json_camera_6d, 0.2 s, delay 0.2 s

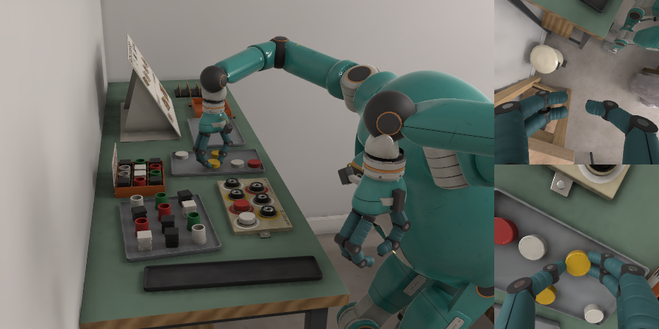R -94 -12 1581, -2 92 39, -78 23 -58, 28, tips 0 -23 144, 12 23 146, -12 22 146. L 196 147 877, -1 92 40, 85 -20 49, 22, tips 0 20 129, 12 -19 131, -12 -19 131. Base. Camera 651, 2 -92 -40
{"right": {"position": [-0.094, -0.012, 1.581], "rotation": [0.625, 0.320, -0.712, -0.781, 0.230, -0.581], "gripper": 0.028, "thumb": [0.000, -0.023, 0.144], "index": [0.012, 0.023, 0.146], "middle": [-0.012, 0.022, 0.146]}, "left": {"position": [0.196, 0.147, 0.877], "rotation": [-0.534, -0.343, 0.773, 0.845, -0.203, 0.494], "gripper": 0.022, "thumb": [0.000, 0.020, 0.129], "index": [0.012, -0.019, 0.131], "middle": [-0.012, -0.019, 0.131]}, "base": [0.000, 0.000, 0.000]}

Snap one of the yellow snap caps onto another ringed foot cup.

{"right": {"position": [-0.070, -0.018, 1.511], "rotation": [0.624, 0.325, -0.711, -0.778, 0.177, -0.602], "gripper": 0.013, "thumb": [0.000, -0.004, 0.137], "index": [0.012, 0.008, 0.142], "middle": [-0.012, 0.007, 0.142]}, "left": {"position": [0.196, 0.147, 0.876], "rotation": [-0.534, -0.343, 0.773, 0.845, -0.203, 0.494], "gripper": 0.023, "thumb": [0.000, 0.020, 0.130], "index": [0.012, -0.020, 0.131], "middle": [-0.012, -0.019, 0.131]}, "base": [0.000, 0.000, 0.000]}
